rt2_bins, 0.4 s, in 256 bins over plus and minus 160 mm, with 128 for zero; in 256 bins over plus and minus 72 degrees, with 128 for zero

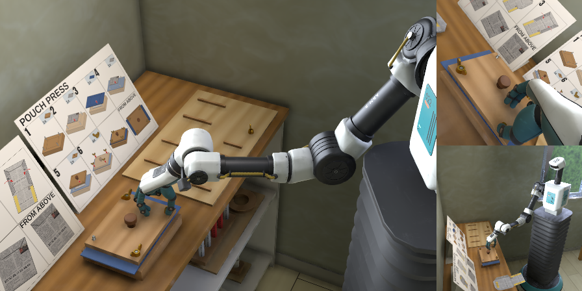R 602 -239 862, 0 1 -100, 99 -14 0, 38, tips 16 20 124, 24 73 125, 6 74 125, -10 40 66, -21 39 60. Base. Camera 510 905 2001, -4 -77 -63, -100 7 -1

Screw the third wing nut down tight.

0 125 120 152 126 126 129 183 128 132 128 128 124 128 128 123 127 128 128 128 128 128 128 128 128 128
